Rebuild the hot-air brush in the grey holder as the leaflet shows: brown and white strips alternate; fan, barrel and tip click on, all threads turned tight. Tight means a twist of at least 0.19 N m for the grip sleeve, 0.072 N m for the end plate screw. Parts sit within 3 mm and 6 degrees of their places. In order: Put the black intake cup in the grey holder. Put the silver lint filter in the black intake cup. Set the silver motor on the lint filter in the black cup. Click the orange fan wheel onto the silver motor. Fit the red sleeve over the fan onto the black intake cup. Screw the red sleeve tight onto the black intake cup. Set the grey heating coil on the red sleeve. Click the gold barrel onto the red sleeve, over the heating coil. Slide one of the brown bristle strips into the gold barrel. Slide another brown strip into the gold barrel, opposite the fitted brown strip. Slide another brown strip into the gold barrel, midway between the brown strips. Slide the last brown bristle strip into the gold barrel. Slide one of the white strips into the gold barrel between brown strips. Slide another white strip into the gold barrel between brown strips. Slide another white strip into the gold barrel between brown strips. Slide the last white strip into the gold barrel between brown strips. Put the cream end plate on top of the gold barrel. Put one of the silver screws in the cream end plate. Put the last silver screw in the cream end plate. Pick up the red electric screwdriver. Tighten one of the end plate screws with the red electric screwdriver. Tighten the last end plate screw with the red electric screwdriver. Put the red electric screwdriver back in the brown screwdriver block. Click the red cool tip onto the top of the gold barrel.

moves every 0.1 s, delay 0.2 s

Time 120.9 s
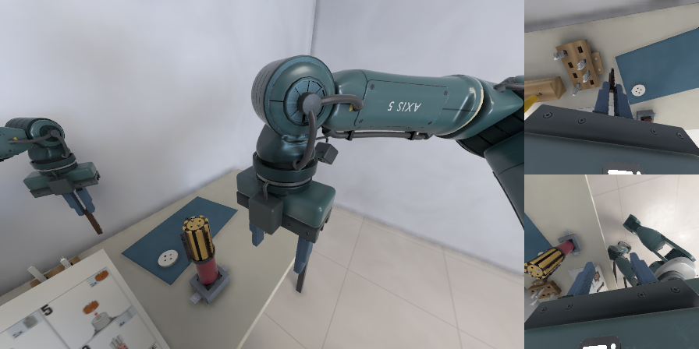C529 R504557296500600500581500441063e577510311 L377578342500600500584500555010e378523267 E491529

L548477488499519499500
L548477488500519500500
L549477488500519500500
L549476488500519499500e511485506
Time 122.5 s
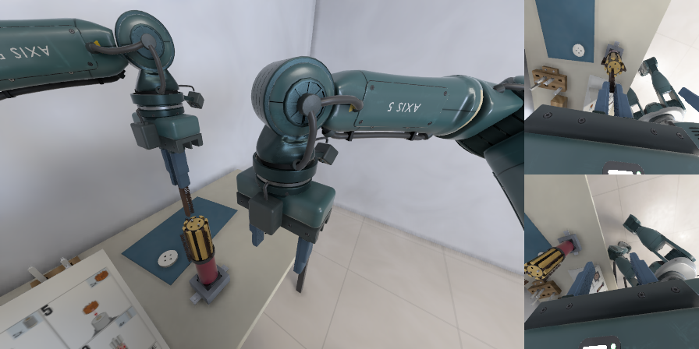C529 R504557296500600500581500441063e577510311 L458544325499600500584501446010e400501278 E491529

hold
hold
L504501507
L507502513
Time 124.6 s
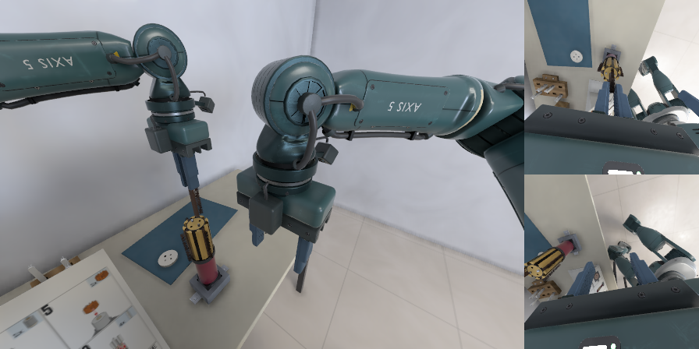C529 R504557296500600500581500441063e577510311 L461545327500600500582500442010e403502281 E491529

hold
hold
L504501507
L508503513
L509504515
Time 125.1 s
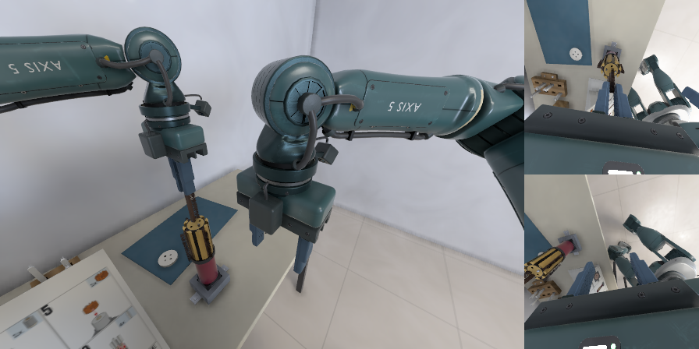C529 R504557296500600500581500441063e577510311 L460547325500600500582500442010e401503279 E491529

L507503513
L504504507
L502506502
L501507500
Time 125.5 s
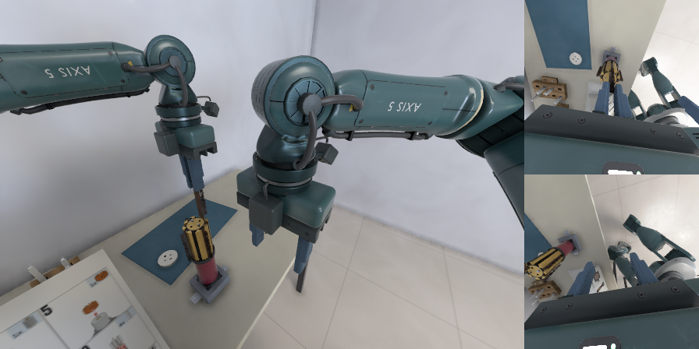C529 R504557296500600500581500441063e577510311 L463548330500600500582500442010e405504283 E491529

L500506500
L500505500
hold
hold
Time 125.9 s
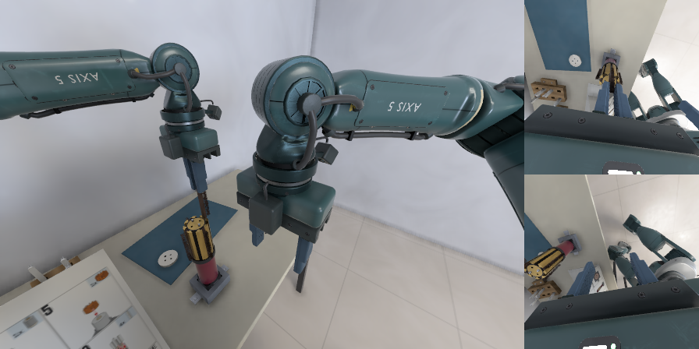C529 R504557296500600500581500441063e577510311 L463550331500600500582500442010e405504284 E491529

L499499500
L499493499
L497487495
L494485489
L491494486e489494489
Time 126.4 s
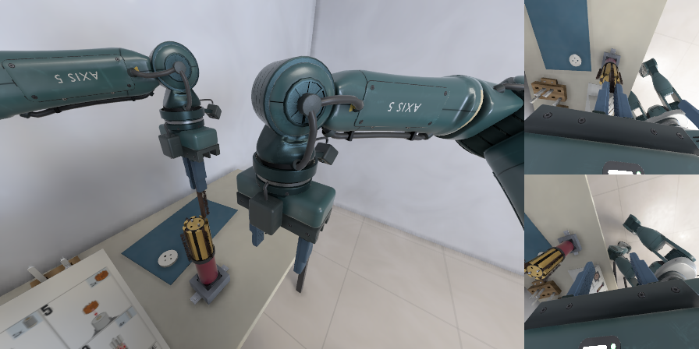C529 R504557296500600500581500441063e578510311 L463549331500600500582500442010e406504283 E491529

L491503486
L494505491
hold
hold
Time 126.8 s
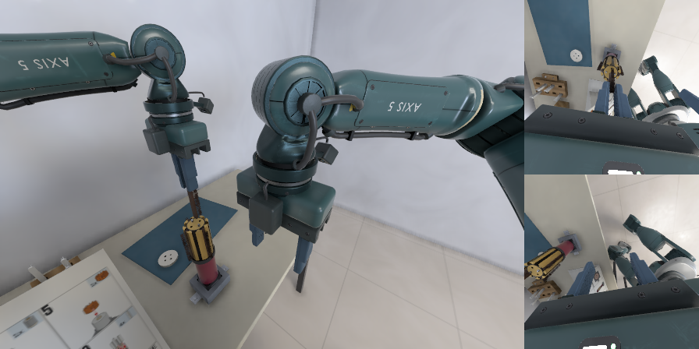C529 R504557296500600500581500441063e578510311 L460546326500600500582500442010e402502280 E491529

hold
L504502506
L507503512
L509504514
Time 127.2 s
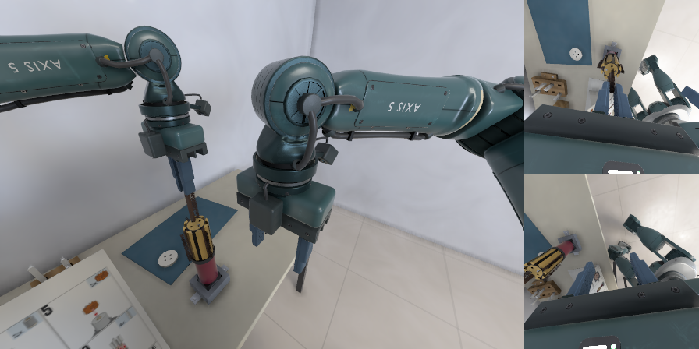C529 R504557296500600500581500441063e577510311 L460546325500600500582500442010e401503279 E491529

L507504512
L504505507
L502506503
L501506500
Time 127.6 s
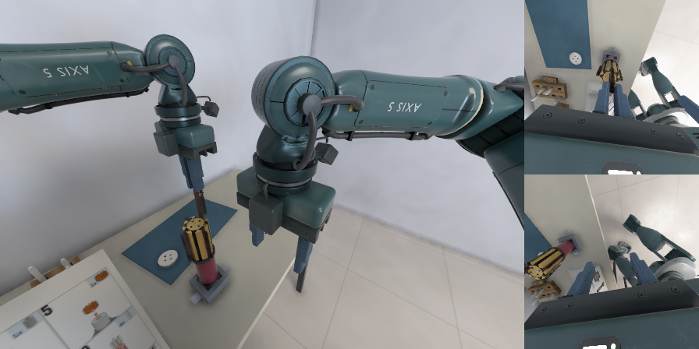C529 R504557296500600500581500441063e577510311 L463548330500600500582500442010e405504283 E491529

L500506500500499500500
L499504500
hold
hold
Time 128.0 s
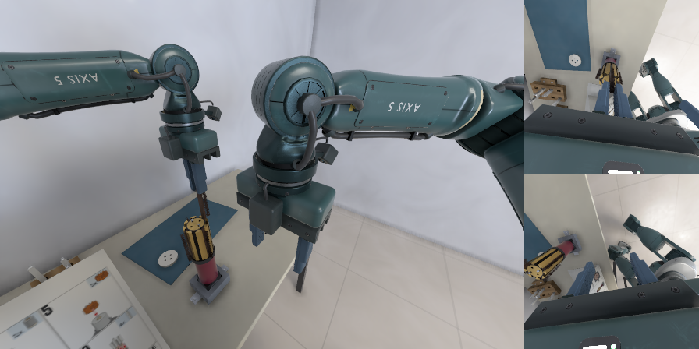C529 R504557296500600500581500441063e577510311 L463550330500600500582500442010e405505283 E491529

hold
L500512500
L500524500
L500531500e496510503
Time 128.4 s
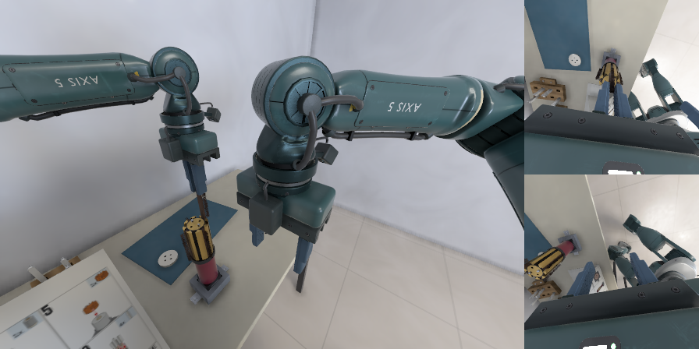C529 R504557296500600500581500441063e577510311 L463551330500600500582500443010e405505283 E491529

L500530500e497509503
L500528499
L500524499500500500510
L500516500500500500508
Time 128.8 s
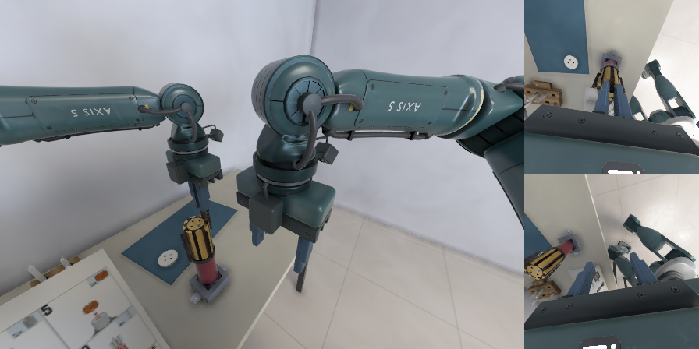C529 R504557296500600500581500441063e577510311 L463563330500600500582500443010e404509285 E491529

hold
hold
hold
hold
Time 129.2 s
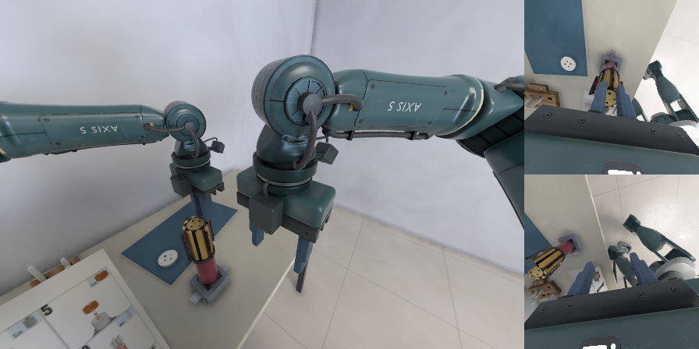C529 R504557296500600500581500441063e577510311 L463569330500600500582500443018e403512286 E491529

L500494500
L499488501500499500506
L493483509500493500500
L485483519500485500500
L475497527500479500500
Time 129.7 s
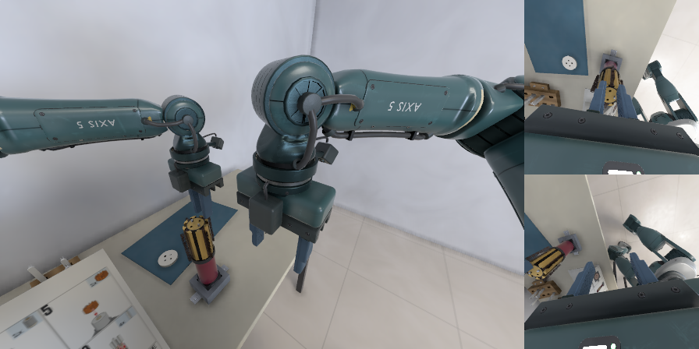C529 R504557296500600500581500441063e577510311 L463566331500600500583500444024e403511286 E491529

L465514529500476500500e493507499
L456523518500475500500e482509493
L452523504500475500500e473509485
L450522492500476500500
